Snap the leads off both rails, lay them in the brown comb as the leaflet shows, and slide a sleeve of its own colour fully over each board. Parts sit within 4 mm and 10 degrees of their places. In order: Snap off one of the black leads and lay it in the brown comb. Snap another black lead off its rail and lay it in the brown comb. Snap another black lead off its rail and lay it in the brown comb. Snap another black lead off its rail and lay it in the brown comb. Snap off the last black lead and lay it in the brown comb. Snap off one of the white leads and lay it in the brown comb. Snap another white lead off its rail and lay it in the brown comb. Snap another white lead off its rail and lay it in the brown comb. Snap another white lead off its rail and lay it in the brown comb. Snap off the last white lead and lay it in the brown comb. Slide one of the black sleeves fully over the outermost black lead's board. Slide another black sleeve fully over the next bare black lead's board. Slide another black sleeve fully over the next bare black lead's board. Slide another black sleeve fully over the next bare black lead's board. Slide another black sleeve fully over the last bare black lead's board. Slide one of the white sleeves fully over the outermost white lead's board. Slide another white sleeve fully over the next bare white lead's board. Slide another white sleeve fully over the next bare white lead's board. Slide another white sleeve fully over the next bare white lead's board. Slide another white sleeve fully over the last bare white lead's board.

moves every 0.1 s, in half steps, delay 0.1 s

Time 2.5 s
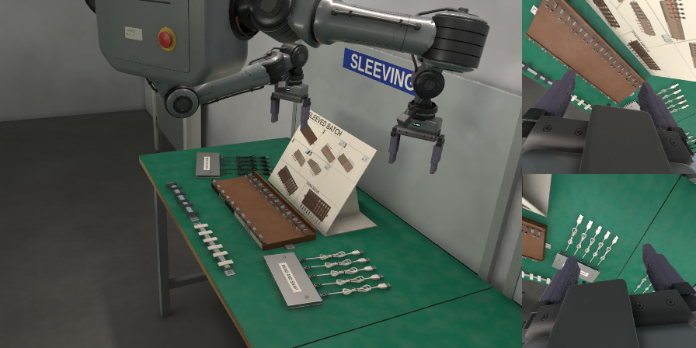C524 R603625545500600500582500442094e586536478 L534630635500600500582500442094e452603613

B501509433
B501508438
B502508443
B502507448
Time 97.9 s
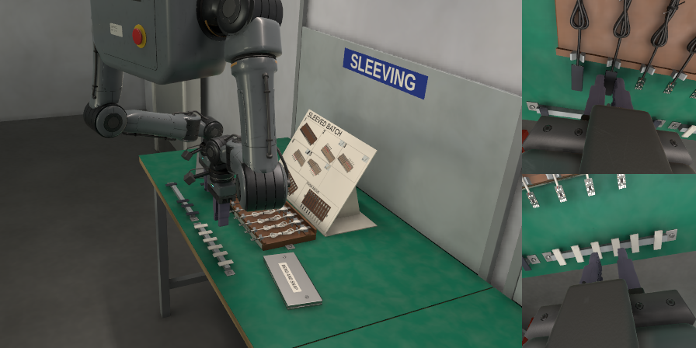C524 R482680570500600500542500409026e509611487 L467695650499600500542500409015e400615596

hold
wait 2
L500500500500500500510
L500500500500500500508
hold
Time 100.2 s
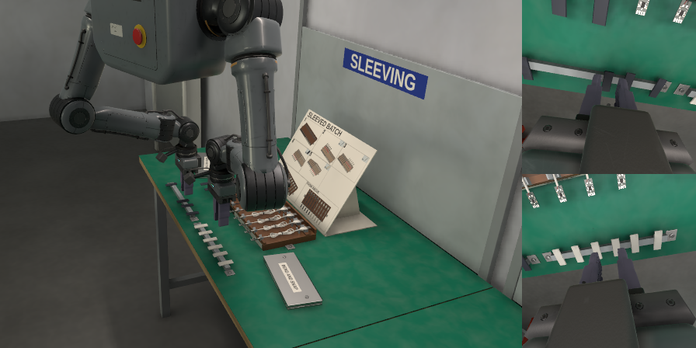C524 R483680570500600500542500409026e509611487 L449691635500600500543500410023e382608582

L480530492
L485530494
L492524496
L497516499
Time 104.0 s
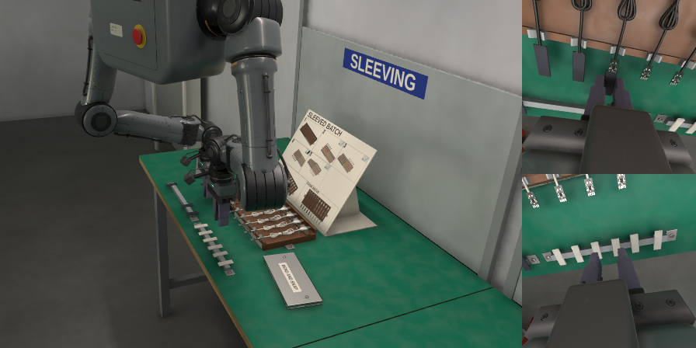C524 R483680570500600500542500409026e509611487 L467695639500600500542500409015e394614593

L513500506
L515498507
L515500507
L512500504
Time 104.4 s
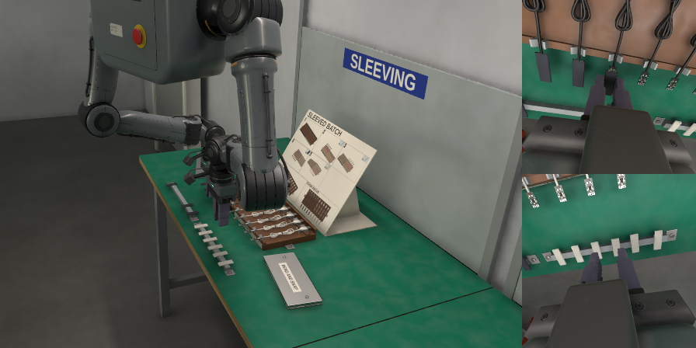C524 R483680570500600500542500409026e509611487 L470694640500600500542500409015e397614595

L508500504
hold
L501500502
hold
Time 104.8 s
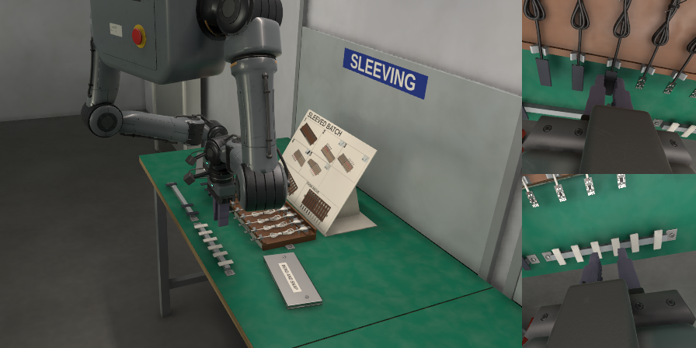C524 R482680570500600500542500409026e509611487 L471695640500600500542500409015e397615595

hold
hold
L501500502499500498510
L501500502500500500508
hold
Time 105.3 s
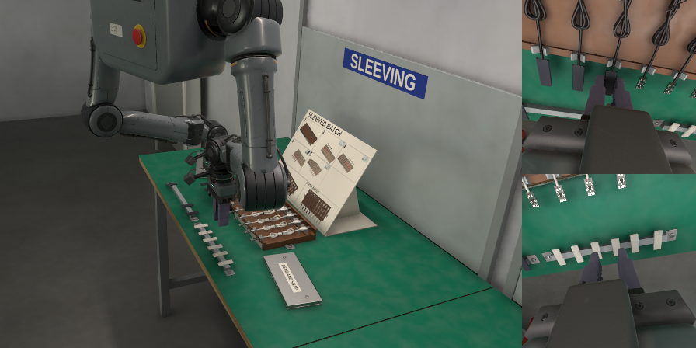C524 R482680570500600500542500409026e509611487 L471695640500600499542499409015e397615595

hold
hold
hold
L499494498
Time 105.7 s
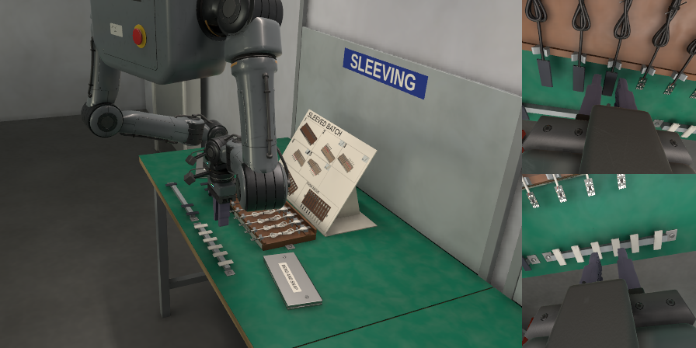C524 R483680570500600500542500409026e509611487 L471695641500600500542500409023e397615595

L497482497
L482480485
L457488466
L438496454
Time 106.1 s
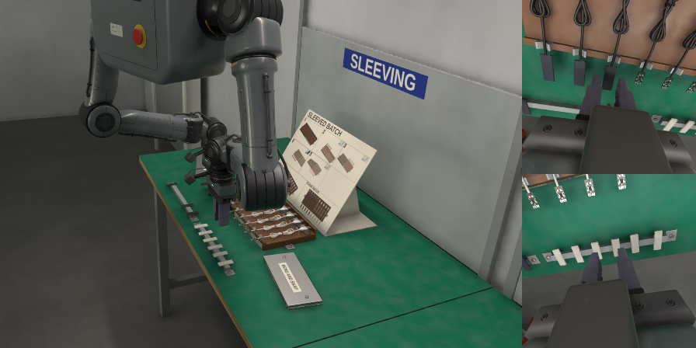C524 R483680570500600500542500409026e509611487 L468691638500600500542500409023e392613592

L434498451
L446498459
L464500474
L480500486
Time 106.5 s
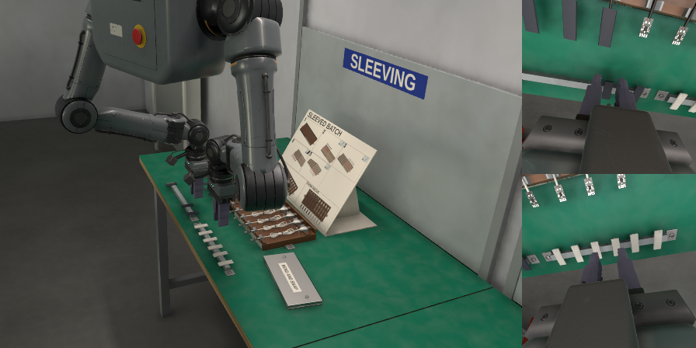C524 R482680570500600500542500409026e509611487 L456691629500600500542500409023e380608586

hold
hold
hold
L490510497
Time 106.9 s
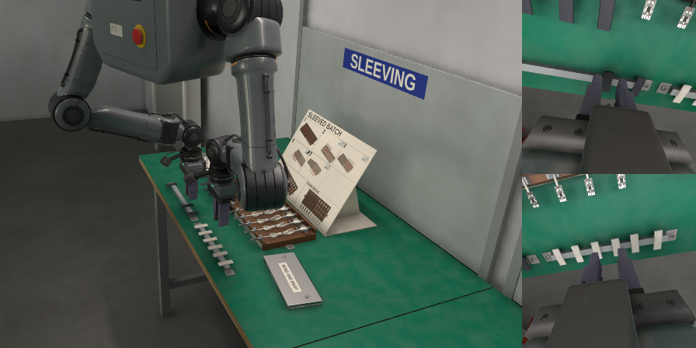C524 R483680570500600500542500409026e509611487 L454691627500600500542500409023e379608586

L483520493
L480528492
L485532494
L492526496
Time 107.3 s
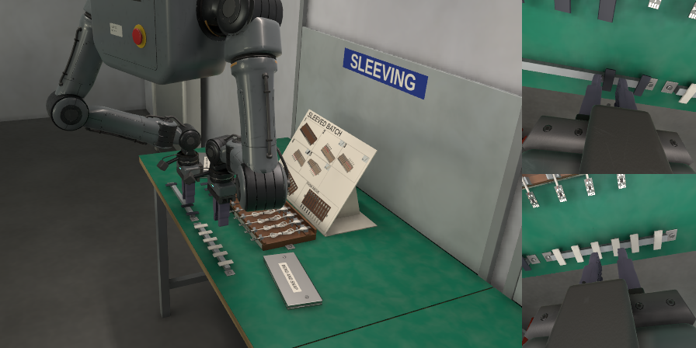C524 R482680570500600500542500409026e509611487 L451696626500600500542500409023e377607585

L497516499
L500508500
hold
L500502500500500500477
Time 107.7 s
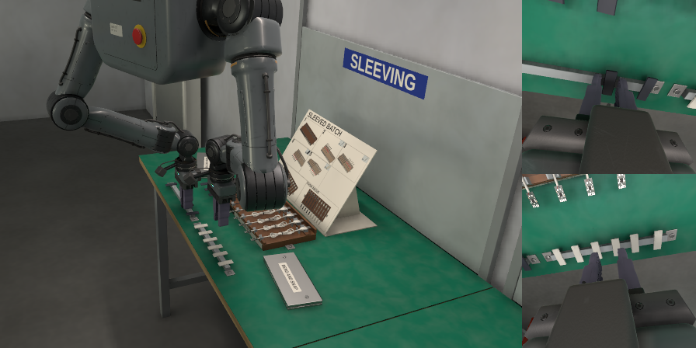C524 R482680570500600500542500409026e509611487 L450698626500600500542500409023e378607586

hold
hold
hold
hold
hold
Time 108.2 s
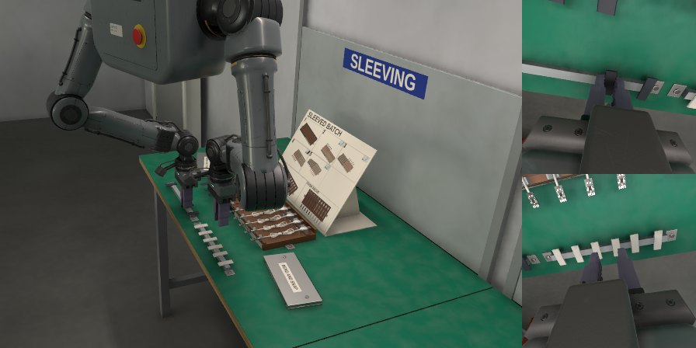C524 R483680570500600500542500409026e509611487 L450698626500600500542500409015e377607586

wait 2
L502488499
L510476499
L539478497
L566488496
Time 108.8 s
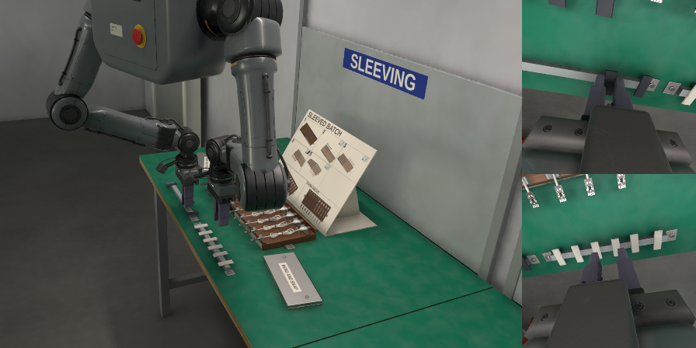C524 R482680570500600500542500409026e509611487 L454695625500600500542500409015e379608587

L572496501
L561498506
L544500510
L531500510499500498500
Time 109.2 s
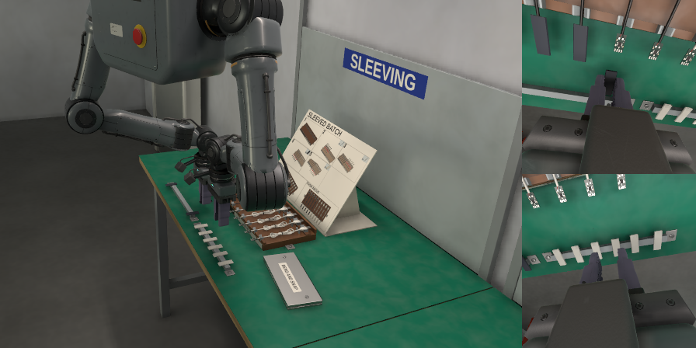C524 R483680570500600500542500409026e509611487 L467694627499600500543500409015e388612593

L519500506
hold
hold
hold
L505500502
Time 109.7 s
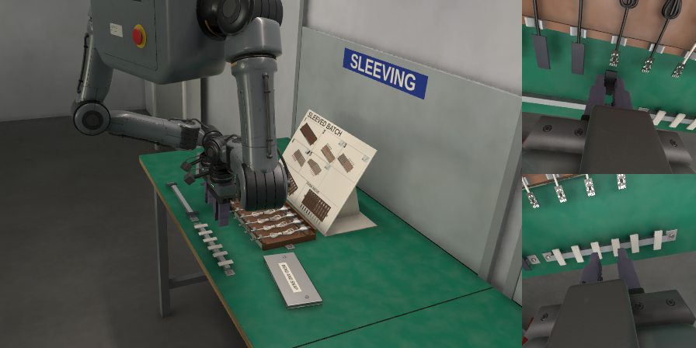C524 R483680570500600500542500409026e509611487 L470694627500600500542500409015e390613593

L508500506
L510500505
L510500503
L507500502
